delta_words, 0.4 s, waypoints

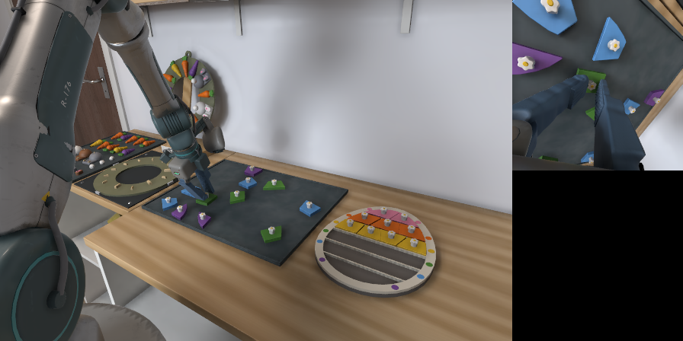R -169 459 851, 18 94 29, 50 -34 80, 17. Base. Camera 496, -3 43 90, 100 7 0

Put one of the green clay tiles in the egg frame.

R down 9 away 1 tipaway 0 close 8 B500500500
